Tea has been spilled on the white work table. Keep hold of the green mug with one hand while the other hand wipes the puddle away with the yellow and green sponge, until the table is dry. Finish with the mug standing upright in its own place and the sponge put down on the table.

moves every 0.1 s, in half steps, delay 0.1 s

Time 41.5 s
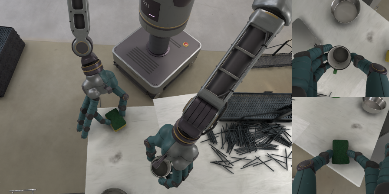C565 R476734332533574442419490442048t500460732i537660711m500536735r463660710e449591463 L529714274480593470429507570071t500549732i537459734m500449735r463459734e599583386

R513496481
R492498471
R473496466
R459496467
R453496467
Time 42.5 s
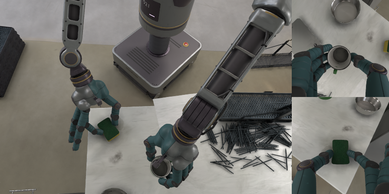C565 R467734318535575444420492440048t500460732i537660711m500536735r463660710e458602455 L529714274480593469429508570071t500549732i537459734m500449735r463459734e598583386

R521456464
R541466455
R566482443
R576490436
R578496438
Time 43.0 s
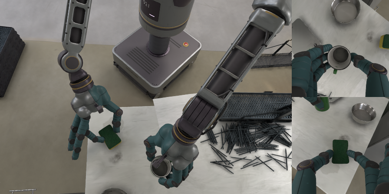C565 R472726307535575444420492441048t500460732i537660711m500536735r463660710e466606451 L529714274480593469429508570071t500549732i537459734m500449735r463459734e598583386

R570496445496502502500
R553494458
R534494473
R515494489 L498494504
R506496500
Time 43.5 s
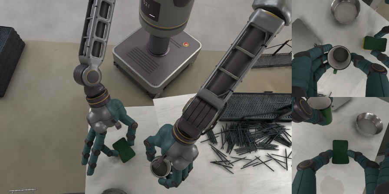C565 R488726294534576444420492441048t500460732i537660711m500536735r463660710e480618445 L529714274480593469429508570071t500549732i537459734m500449735r463459734e598583387

L498494502
hold
L500494502
R500496504
R500498504 L500500504
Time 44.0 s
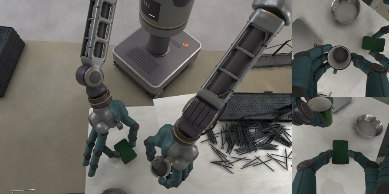C565 R489726293534575443420491441048t500460732i537660711m500536735r463660710e480618445 L529714274480593470429508570071t500549732i537459734m500449735r463459734e598583386

R500504504 L500512504
R498512504 L500528504
R498518504 L500544502
R500518504 L500548502
R500514504 L500540504
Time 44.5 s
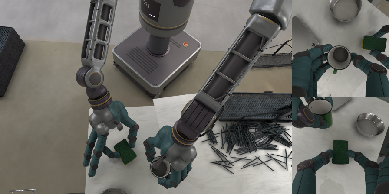C565 R489729293534575443420491441048t500460732i537660711m500536735r463660710e480621445 L529720274480593470429507570071t500549732i537459734m500449735r463459734e597586385

R500512506 L500528504
R500508506 L500520504
R500504506 L500510504
R500500504 L500502504
hold
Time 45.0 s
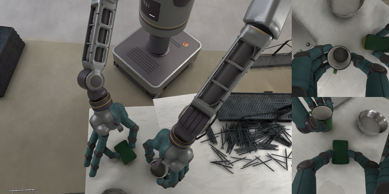C565 R489734293534575443420491441048t500460732i537660711m500536735r463660710e479624445 L529729274480593470429507570071t500549732i537459734m500449735r463459734e596590383

hold
hold
hold
hold
R500494506
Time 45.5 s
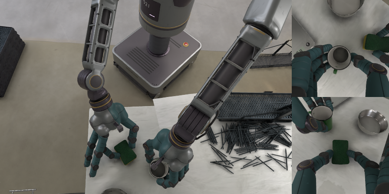C565 R489734293534575443420491441048t500460732i537660711m500536735r463660710e479624445 L529729274480593470429508570071t500549732i537459734m500449735r463459734e596590383

hold
hold
hold
L500496502t500495499m500510498
Rt500497500i500502499m500502500r500501499 Lt500498500m500503500
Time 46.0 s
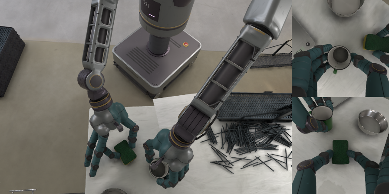C565 R489734293534575443420491441048t500460732i537660711m500536735r463660710e479624445 L529729274480593470429508570071t500549732i537459734m500449735r463459734e596590383

R498496504t500488500i500503497m500513500r500503498 Lt500501500i500499500m500499500r500499500
Rt500482500i500503497m500519500r500504497 Lt500501500i500498500r500498500
Rt500484499i500504497m500517499 Lt500502500i500497500m500498500r500497500
Rt500490499m500509499 Lt500502500i500497500m500498500r500497500
Rt500496500i500504496m500503500 Lt500506500i500493500m500494500r500493500
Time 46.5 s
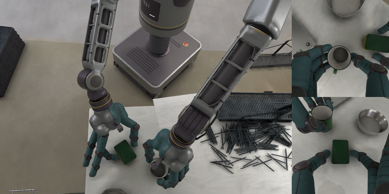C565 R488734293534575443420491441081t500444732i537660710m500554735r463664707e479624445 L529729274480593470429508570075t500550732i537457734m500447735r463457734e596590383

Rt500499500 Lt500511500i500486501m500490500r500486501
Lt500515500i500482501m500486500r500482501
Lt500512500i500485500m500490499r500485500
Lm500496499
Lm500501500
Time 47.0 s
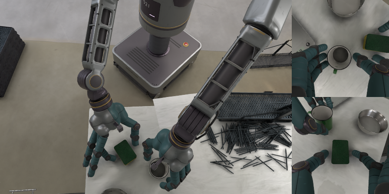C565 R488734293534575443420491441088t500440732i537664706m500557735r463664707e479624445 L529729274480593470429508570103t500564732i537438735m500433735r463438735e596590383

R500494506 L500494504t500502500i500499500m500502500r500499500
R497486512 L503482508
R491474521e500474502 L507468512e510496503
R481454536 L511444519e519478513
R477438546 L516424525
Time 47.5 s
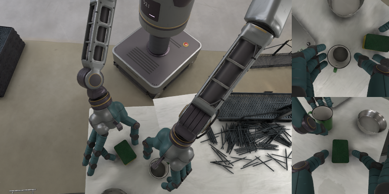C565 R488732294533574442420491441088t500440732i537664706m500557735r463664707e478619445 L529727275480593469429508570105t500568732i537435734m500434735r463435734e597588384

R470422552 L514406529
R470416554 L516400529
R470418550 L516404525
R477426542 L514414521e518468523
R482444529 L509436517
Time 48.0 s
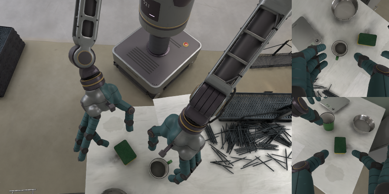C565 R481714306533574441419490442088t500440732i537664706m500557735r463664707e471593453 L533706281480593468429508570105t500568732i537435734m500434735r463435734e603572393

R489462519 L505458510
R495482510 L502478506
hold
hold
hold
